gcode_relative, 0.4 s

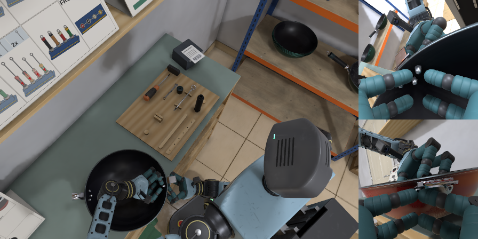R 272 190 62, 50 81 31, 87 -47 -16, 0, tips 19 -8 109, 19 8 109, -19 6 111, -19 -7 112. L 291 186 68, -25 -82 -52, -47 57 -67, 12, tips 19 14 109, 19 -14 109, -19 -14 109, -19 14 109. Base. Camera 105 348 1090, 32 -34 -88, -60 -80 9

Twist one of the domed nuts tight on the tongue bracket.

T2 G91 G1 X-12.3 Y6.7 Z-3.5 A24.6 B28.9 C23.6 S12.4
